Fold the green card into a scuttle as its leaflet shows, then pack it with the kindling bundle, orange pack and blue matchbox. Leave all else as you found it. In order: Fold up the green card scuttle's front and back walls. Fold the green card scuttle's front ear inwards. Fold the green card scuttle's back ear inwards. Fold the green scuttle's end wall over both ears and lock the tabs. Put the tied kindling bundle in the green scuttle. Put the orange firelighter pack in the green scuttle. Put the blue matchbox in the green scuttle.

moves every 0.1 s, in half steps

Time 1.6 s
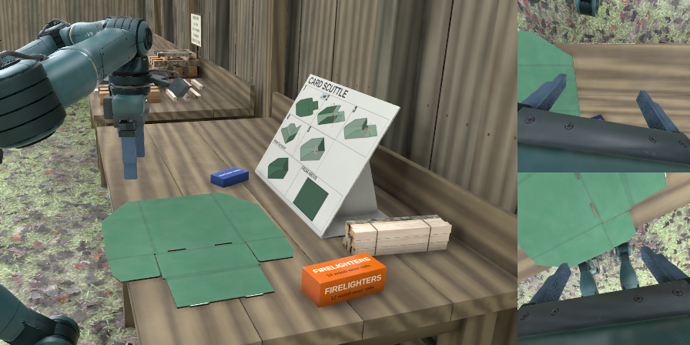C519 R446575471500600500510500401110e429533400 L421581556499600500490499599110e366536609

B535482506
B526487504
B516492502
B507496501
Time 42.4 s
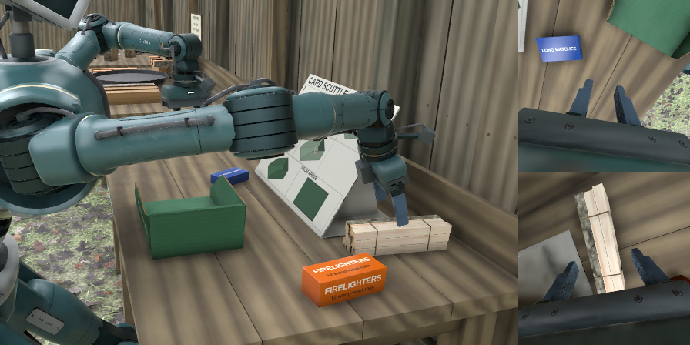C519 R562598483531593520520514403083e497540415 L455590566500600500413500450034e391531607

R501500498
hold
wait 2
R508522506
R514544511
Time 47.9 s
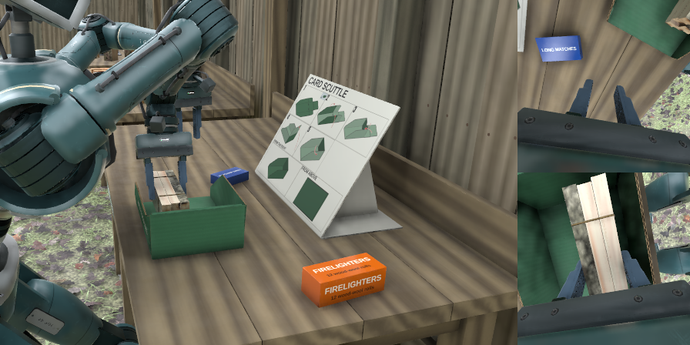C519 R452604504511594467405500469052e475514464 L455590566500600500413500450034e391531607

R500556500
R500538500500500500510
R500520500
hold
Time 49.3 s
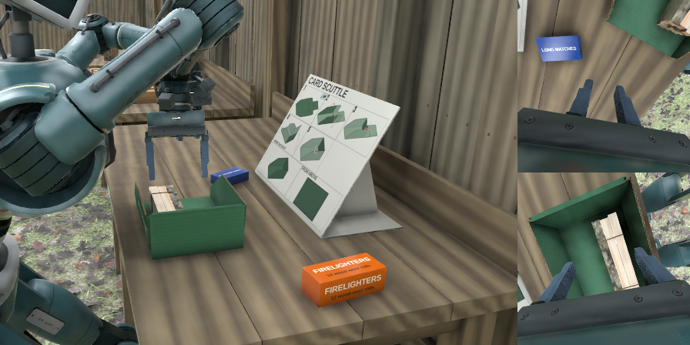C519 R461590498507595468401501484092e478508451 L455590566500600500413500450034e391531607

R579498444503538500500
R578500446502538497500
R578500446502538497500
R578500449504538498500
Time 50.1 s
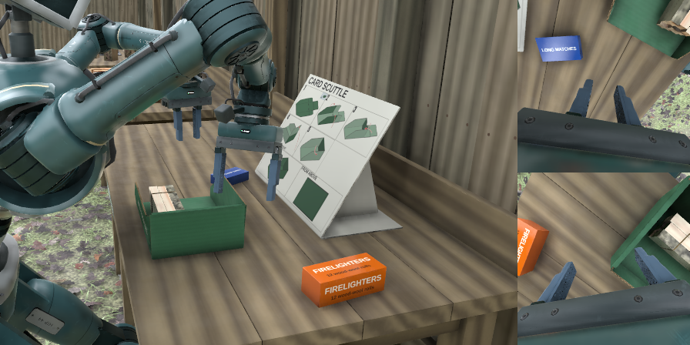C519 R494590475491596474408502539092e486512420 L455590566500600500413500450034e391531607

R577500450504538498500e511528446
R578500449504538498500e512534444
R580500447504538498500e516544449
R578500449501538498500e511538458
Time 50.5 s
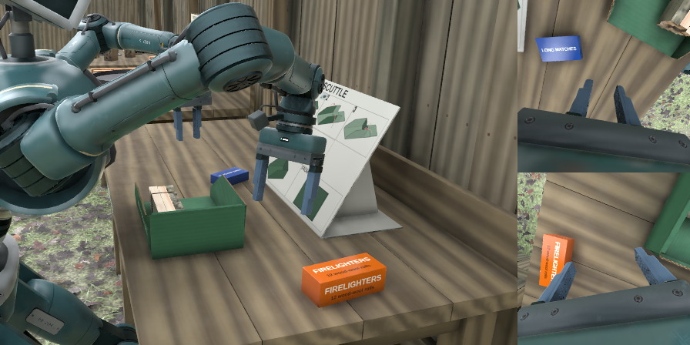C519 R510589464486597480423502563092e488519408 L455590566500600500413500450034e391531607

R580502450502538497500e507528470
R580500450502538497500e505522476
R580502450504536498500e510534477
R576518452504536498500e512538484
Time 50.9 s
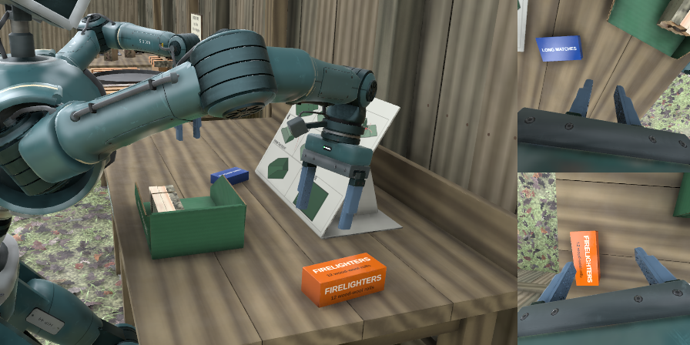C519 R527590453482598487443501582092e490525403 L455590566501600500413500450034e391531607

R568534456502532497500
R542552474501520498500
R514560491
R503542500
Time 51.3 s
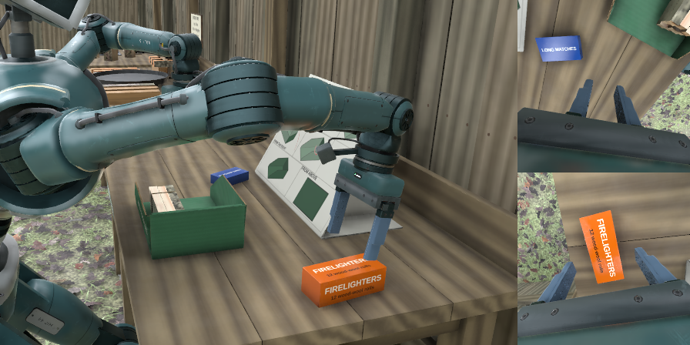C519 R536600447480598491457499590092e492532402 L455590566500600500413500450034e391531607

R500516500
hold
hold
hold
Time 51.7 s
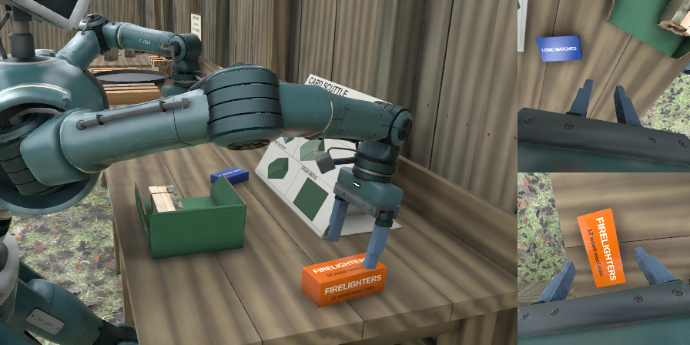C519 R536602447481598491457500590092e493533402 L455590566500600500413500450034e391531607

R497524500e503520492
R494550498500500500478e506534489
R492558494500500500500
R492544497
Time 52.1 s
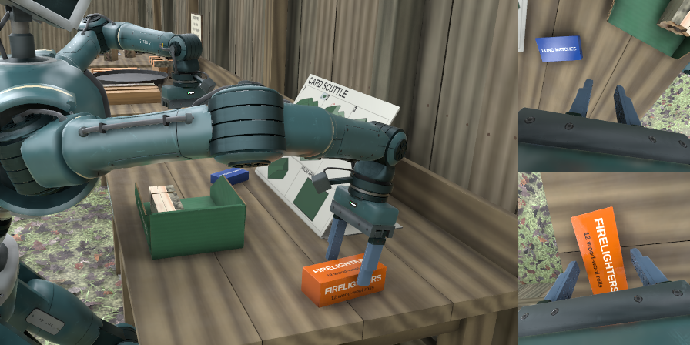C519 R535611446481598491457500590075e493538400 L455590566500600500413500450034e391531607

R494524498
R498510499
hold
R500500500500500500483
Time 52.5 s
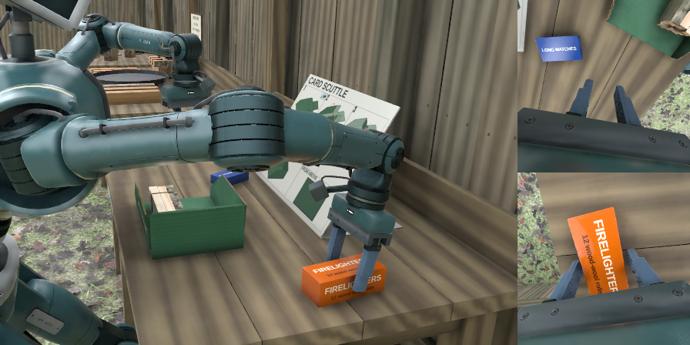C519 R534613446481598491457500590069e494539400 L455590566500600500413500450034e391531607

hold
hold
hold
R500496500
R500480500
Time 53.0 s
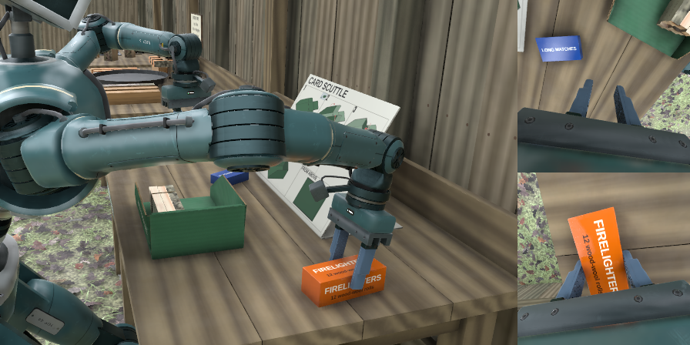C519 R534613446481598491457500590055e494539400 L455590566500600500413500450034e391531607

R500458500
R500440503
R502436501
R500458500
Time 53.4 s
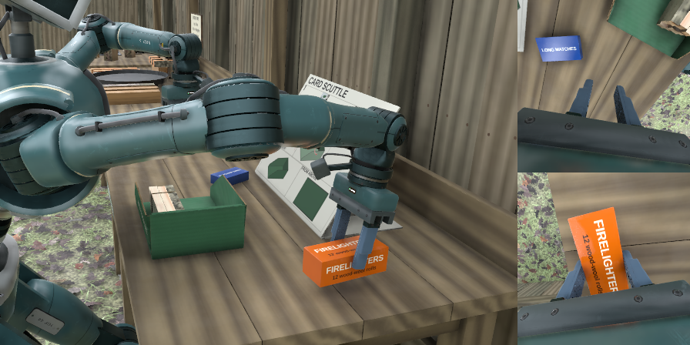C519 R534602446481598491457500590055e492535399 L455590566500600500413500450034e391531607

hold
hold
hold
hold
R485482514500490500500
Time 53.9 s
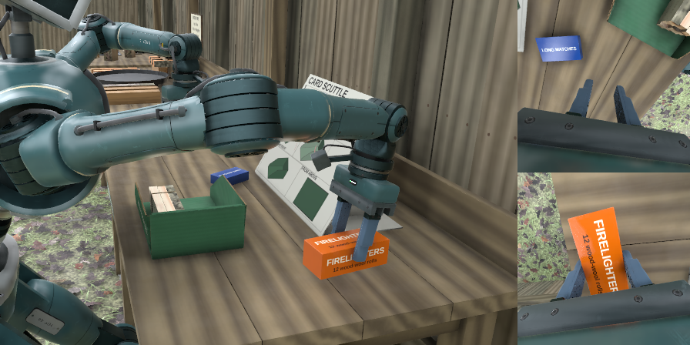C519 R534600446481598491457500590055e492534399 L455590566500600500413500450034e391531607

R467466528500478500500
R452464541500468500500
R445476544500464500500
R442482547500462500500
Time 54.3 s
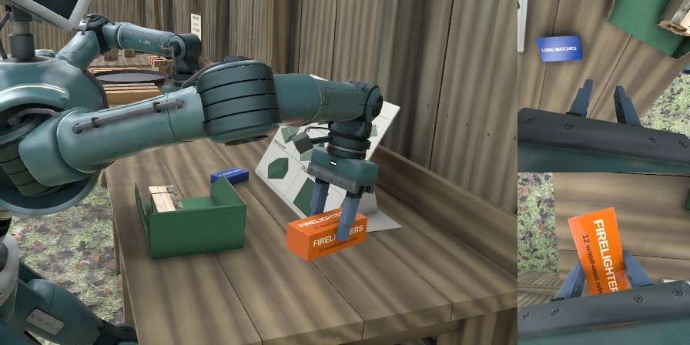C519 R526594453484598488439500579055e491531400 L455590566500600500413500450034e391531607

R441482548499462502500
R441480548499462502500e499478524
R442482547502462501500e498476526
R441482548502460501500
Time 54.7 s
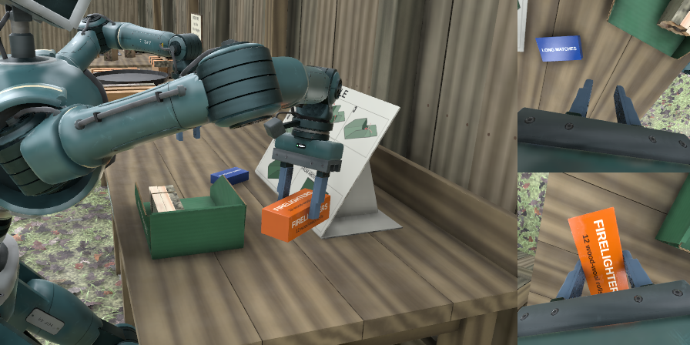C519 R513591464488598483419500559055e491526405 L455590566500600500413500450034e391531607

R441482548500462500500
R441482548500462500500
R444482548500462500500
R444482548499462502500
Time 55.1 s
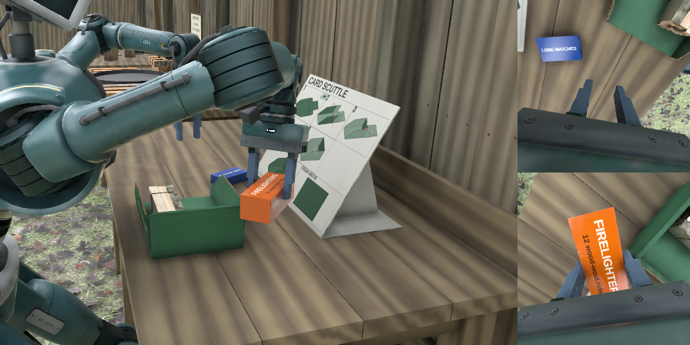C519 R501587474494598481406501534055e491523412 L455590566500600500413500450034e391531607

R441482548499462502500
R441482548502462501500
R443482550502462501500
R443482550500462500500e490480553
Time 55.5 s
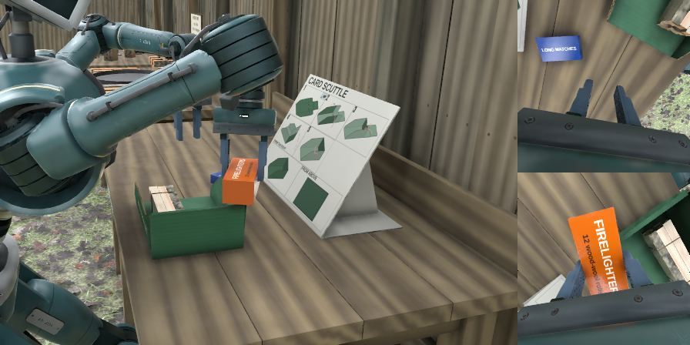C519 R489583485499598479400500506055e491520422 L455590566500600500413500450034e391531607

R443482550500462500500e489480554
R443486550500462500500e489484554
R445498546502464501500e491494556
R457534538500470500500e497510550
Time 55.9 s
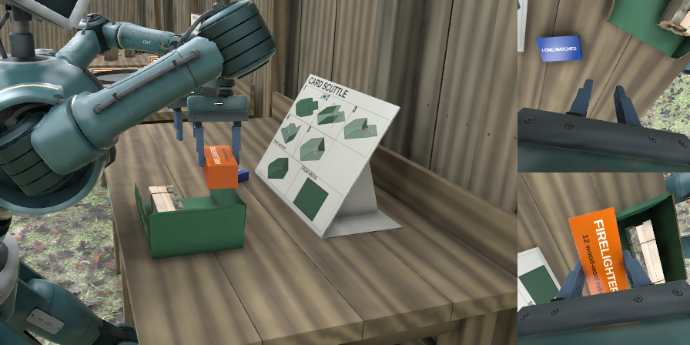C519 R478581495505598480402501479055e489517434 L455590566500600500413500450034e391531607

R470572527499480502500e508528543
R485598514499490502500
R495602504
R500590497
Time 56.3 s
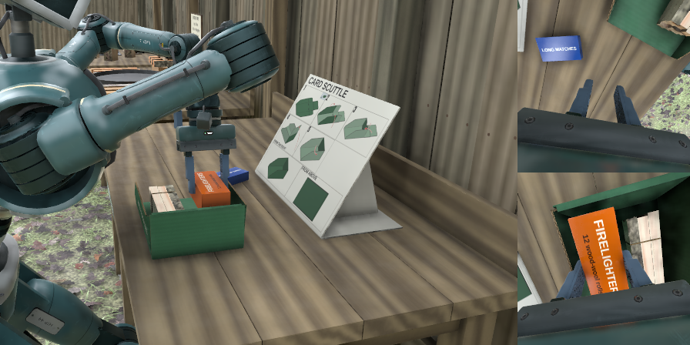C519 R474599499506598480405500469055e491525442 L455590566500600500413500450034e391531607

R500574497
R500554500
R500536500502500501510
R500518500
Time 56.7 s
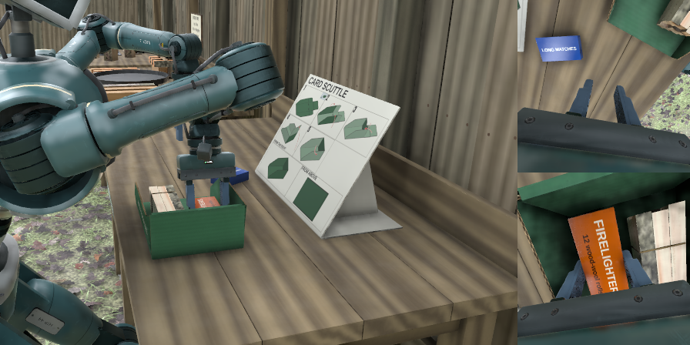C519 R474612499506598480405500470055e493531444 L455590566500600500413500450034e391531607

hold
hold
hold
hold
R500466500 L506504502500510500540
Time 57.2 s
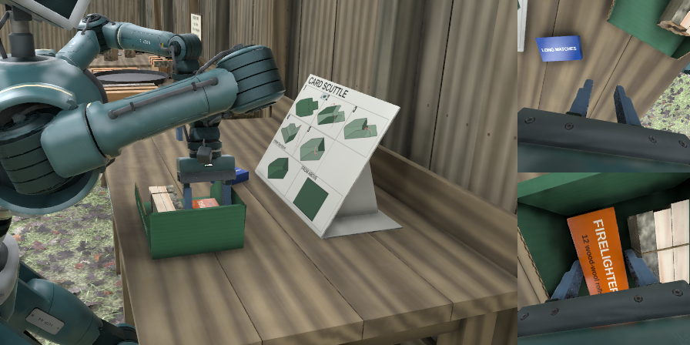C519 R473612499506598480405500470065e494532444 L455590566500600500413500450034e391531607

R500434497 L514510505500520500540
R492420481504500501500 L520516507500528500540
R479424462508500503500e493454440 L524520508500534500540
R468440439512500504500 L526520509500538500532
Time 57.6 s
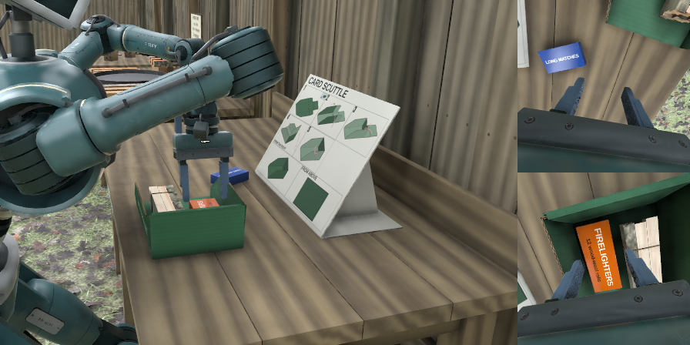C519 R471597495505598483405500469065e492524436 L458593567500600499405500468063e394532607

R461458426515500506500 L527520510501540498500
R458468419515500506500 L528520509501540498500
R460470420515500506500 L528520509500540500500
R466476432514500505500 L527520510500538500500
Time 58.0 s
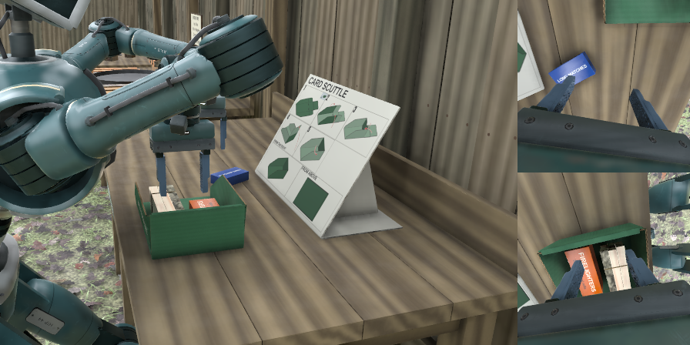C519 R463589479502600495405501469065e490520414 L464598569500600499400500496086e399533606

R474482448511502506500 L527522510501538498500e521500496
R483490472 L526522509501540498500
R494496491502500501500 L526520512502540501500
L526520512500538500500
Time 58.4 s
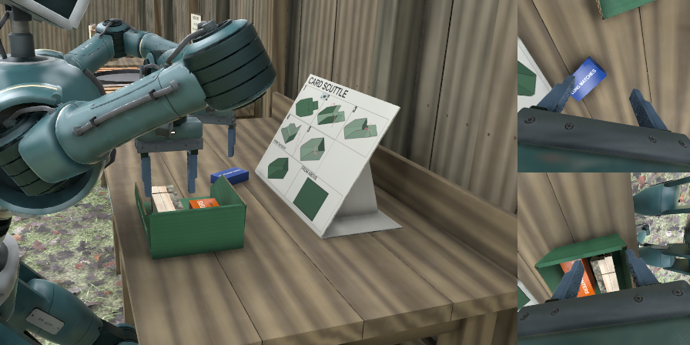C519 R459587472500600500405501470065e488521404 L470602571500600500403500525086e404534605

L527520510501538498500
L526520509501540498500
L526520509500540500500
L526520509500538500500
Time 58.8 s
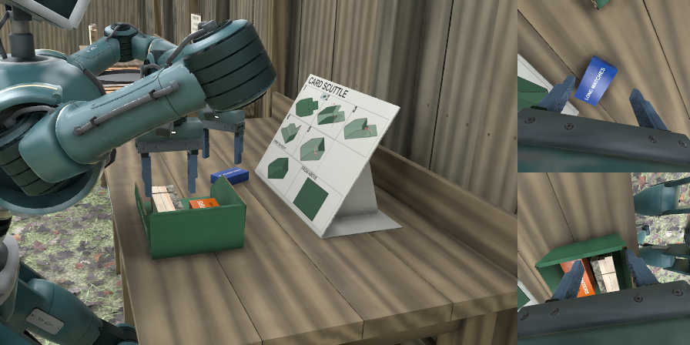C519 R459587472500600500405500470065e488521404 L475607573500600500414500552086e408536605

L524520508500534500500
L520514507501526498500
L514510505501518498500
L506504502500510500500e505494496
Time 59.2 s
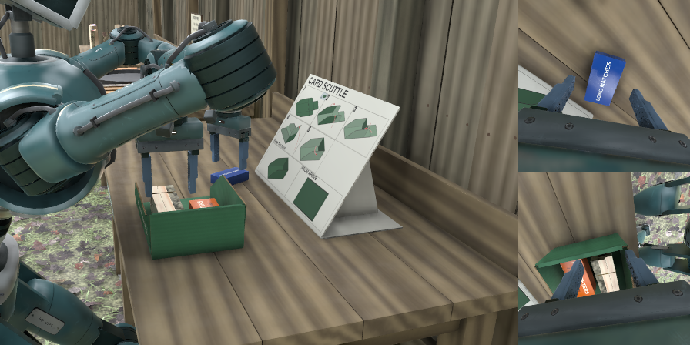C519 R459587472500600500405500470065e488521404 L479610574500600500426500568086e412538604

L502502501
hold
L500500500
L500504500
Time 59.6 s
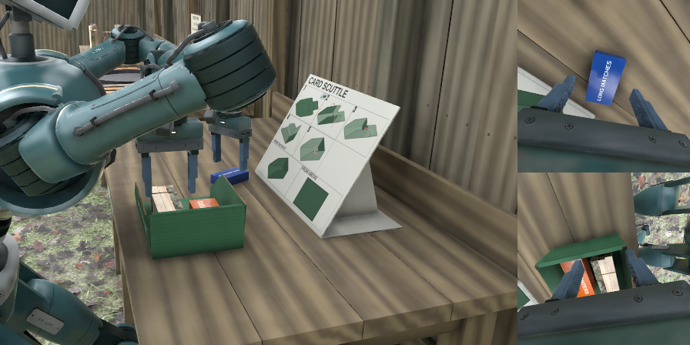C519 R459587472500600500405500470065e488521404 L480610575500600500427500569086e412537603

L498522499500502500500
L497540498500504500486
L497544498
L498538499
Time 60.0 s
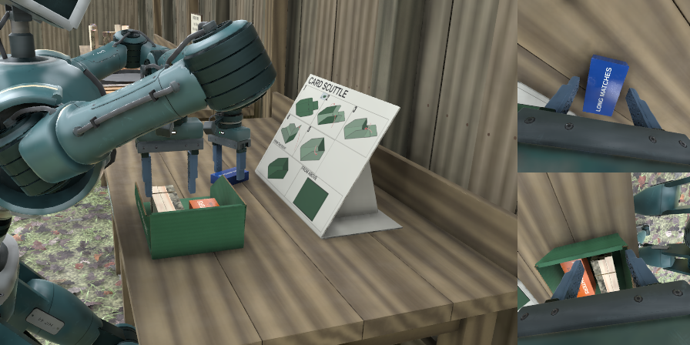C519 R459587472500600500405500470065e488521404 L479618574500600500429500570072e413540604

L500522500
hold
hold
L500500500500500500476
hold
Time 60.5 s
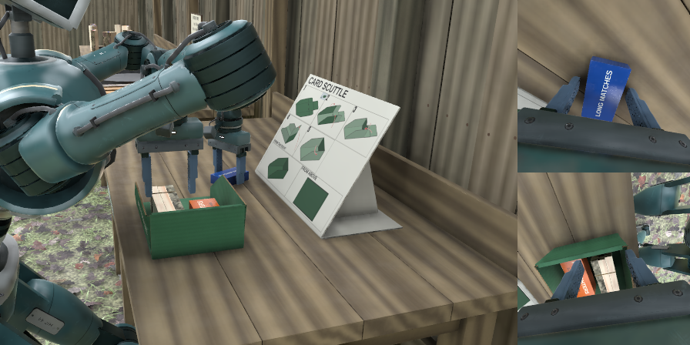C519 R459587472500600500405500470065e488521404 L479619574500600500429500570069e414541604

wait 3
L500500500500500500497
hold
hold
L500496500
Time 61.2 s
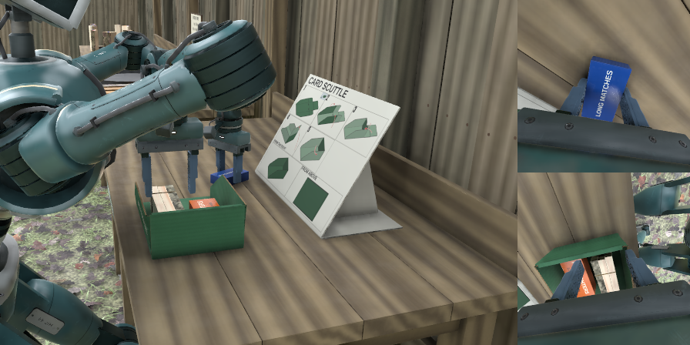C519 R459587472500600500405500470065e488521404 L479619574500600500429500570049e414541604

L499480502
L500458500
L500442500
L498438499
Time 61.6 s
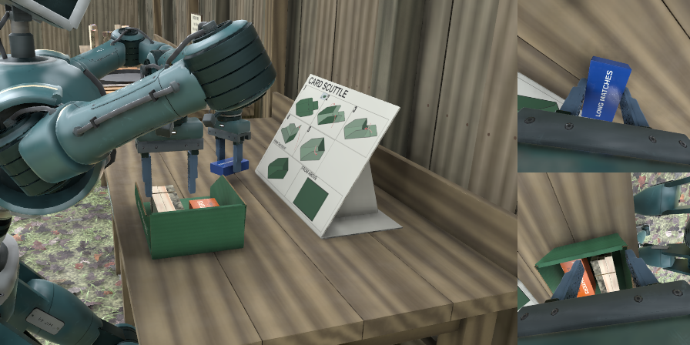C519 R459587472500600500405500470065e488521404 L479610574500600500429500570049e412539604

L498460499
L500484500
hold
hold
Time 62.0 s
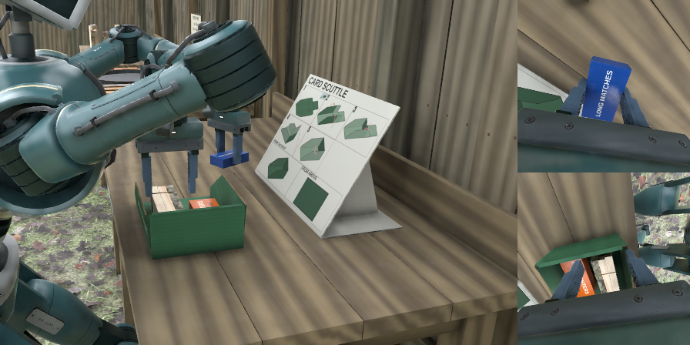C519 R459587472500600500405500470065e488521404 L479607574500600500429500570049e411537604

L495496484500490500500
L488492469500480500500e505484494
L485486454500470500500
L484484448500464500500
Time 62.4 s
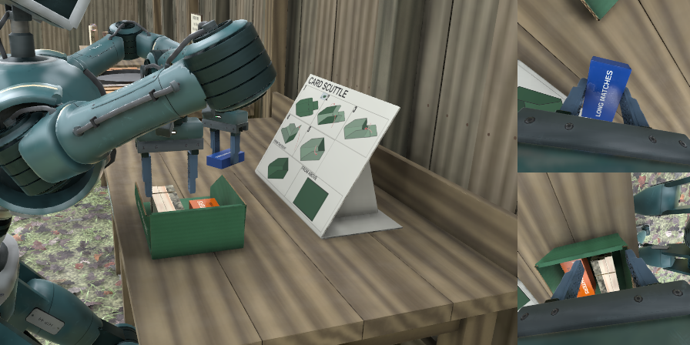C519 R459587472500600500405500470065e488521404 L477605567500600500418500557049e411534603

L482482444500462500500
L482482444500462500500
L480482443499462502500
L480482443499462502500
